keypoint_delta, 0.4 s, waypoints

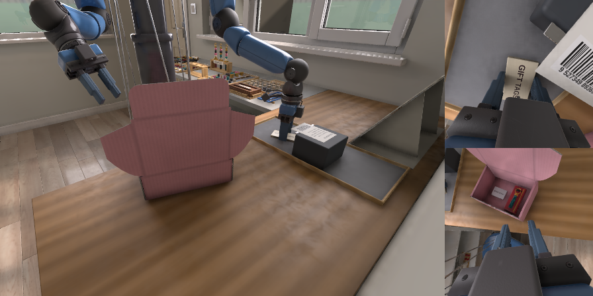R -294 180 549, 55 78 -30, -58 10 -81, 34. L 232 379 711, 0 100 0, -48 0 -88, 49. Base. Camera 1158, 0 53 85, 100 0 0

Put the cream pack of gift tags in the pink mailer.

R500500500 L480456486499501506500501494 B500500500
